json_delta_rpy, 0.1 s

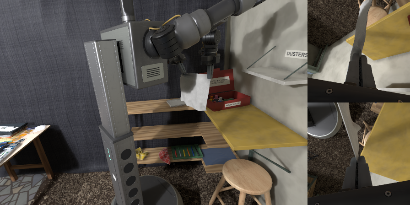R 421 -202 336, 0 0 -100, 100 -1 0, 2. L 421 7 345, 1 -57 -82, 100 0 0, 2. Base. Camera -356 -761 548, 52 78 -36, 81 -58 -8

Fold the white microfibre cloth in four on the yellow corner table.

{"right": {"grip": 0.00}, "left": {"grip": 0.01}, "base": {"forward": 2.7, "left": 0.0, "turn_left": -0.9}}
